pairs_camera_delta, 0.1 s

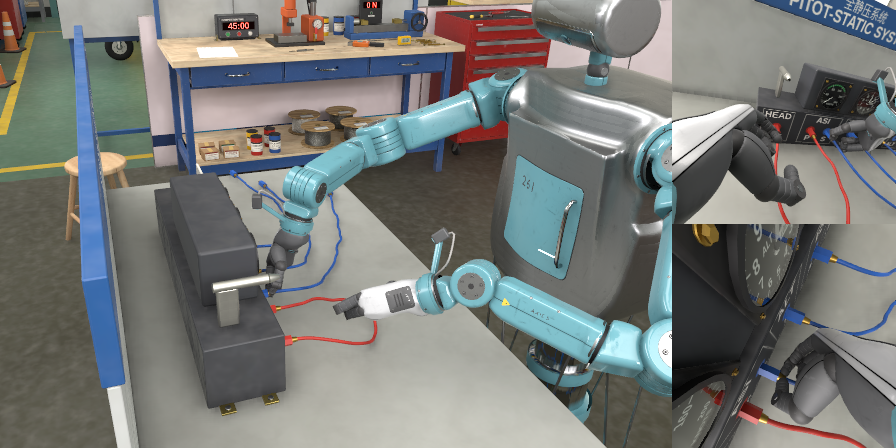R -125 141 1199, -15 91 -38, -23 34 91, 0, tips 16 36 107, 19 55 108, 7 45 63. L 34 135 1072, -43 20 88, 86 -21 47, 24, tips 17 -20 106, 16 -74 107, 6 -43 75. Base. Camera 710, 2 -90 -44

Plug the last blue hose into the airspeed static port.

R: position x=+2 y=+0 z=+0 rotation rx=-0.1 ry=-0.2 rz=-0.1 thumb thumb_x=+3 thumb_y=+15 thumb_z=-9 index index_x=+3 index_y=-15 index_z=-10 middle middle_x=+0 middle_y=+0 middle_z=+0 | L: position x=+0 y=+0 z=+0 grip=+1 thumb thumb_x=-1 thumb_y=+0 thumb_z=+0 index index_x=+0 index_y=-1 index_z=-1 middle middle_x=+0 middle_y=+0 middle_z=+0
